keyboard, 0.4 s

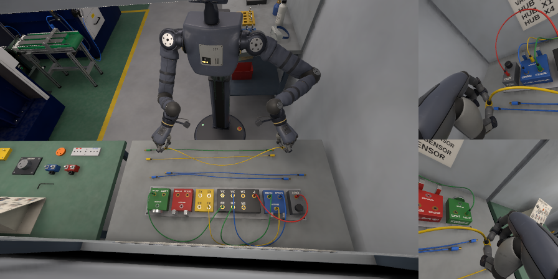R -298 853 434, -13 98 -17, -57 -22 -80, 1, tips 17 36 107, 18 58 107, 7 44 63, -10 42 56, -22 41 51. L 303 852 411, 12 97 -20, -47 23 85, 2, tips 18 -34 106, 19 -57 108, 6 -45 63, -11 -43 56, -23 -42 51. Base. Camera 1053, -7 87 49, 100 8 0

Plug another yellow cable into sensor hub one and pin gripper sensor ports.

R> x1 L> x2 B 36 0 -1.3
